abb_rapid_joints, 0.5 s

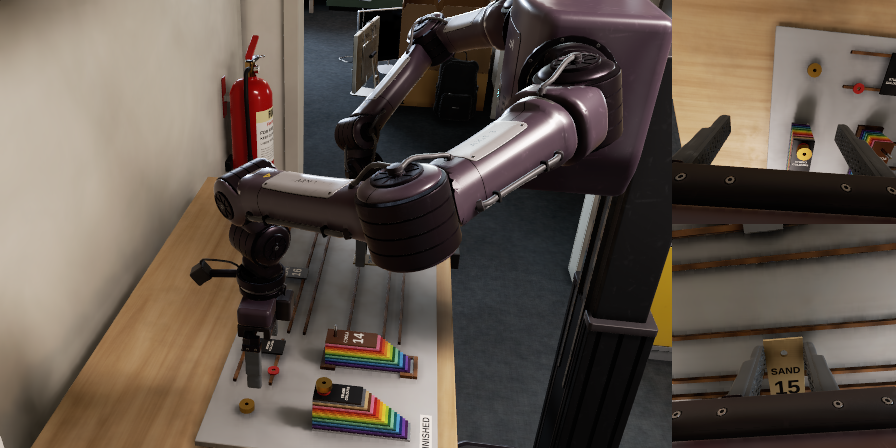R joints 60 51 -102 101 -57 -24 134, 362 -218 817, -1 1 -100, 2 -100 -2, 39. L joints 76 53 -96 95 -73 -10 133, 466 265 935, 0 0 -100, 2 -100 0, 110. Torso joints 850. Base. Camera 262 1047 1632, 11 -86 -50, -99 -14 3
T_ROB_R: MoveAbsJ [59.6,50.7,-101.8,100.6,-57.1,-23.7,133.6], vmax, fine, tool0;
T_ROB_R: g_MoveTo 39.1;
T_ROB_L: MoveAbsJ [75.9,52.8,-95.7,95.2,-73.4,-10.2,132.6], vmax, fine, tool0;
T_ROB_L: g_MoveTo 110.0;
Set_torso [850.3];
Set_base [0.0,0.0,0.0];

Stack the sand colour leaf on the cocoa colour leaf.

T_ROB_R: MoveAbsJ [62.3,32.5,-98.6,96.6,-67.1,-21.6,149.5], vmax, fine, tool0;
T_ROB_R: g_MoveTo 33.1;
T_ROB_L: MoveAbsJ [75.9,53.0,-95.7,95.4,-73.5,-10.2,132.6], vmax, fine, tool0;
Set_base [0.1,0.0,0.0];
